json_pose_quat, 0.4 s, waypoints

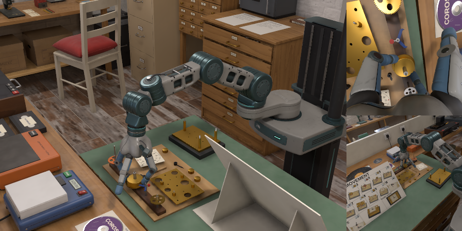R 777 39 869, 13 9 -99, 57 -82 0, 47, tips 0 -33 157, 114 0 146, 0 34 157, -114 0 146. Base. Camera 1292 1094 1725, -47 -75 -47, -84 54 -1
{"arm": {"position": [0.777, 0.039, 0.869], "rotation": [0.023, -0.951, -0.299, -0.077], "gripper": 0.047, "thumb": [0.000, -0.033, 0.157], "index": [0.114, 0.000, 0.146], "middle": [0.000, 0.034, 0.157], "ring": [-0.114, 0.000, 0.146]}, "base": [0.000, 0.000, 0.000]}

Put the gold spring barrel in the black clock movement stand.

{"arm": {"position": [0.768, 0.038, 0.909], "gripper": 0.033, "thumb": [0.000, -0.021, 0.153], "index": [0.105, 0.000, 0.153], "middle": [0.000, 0.016, 0.150], "ring": [-0.105, 0.000, 0.153]}}
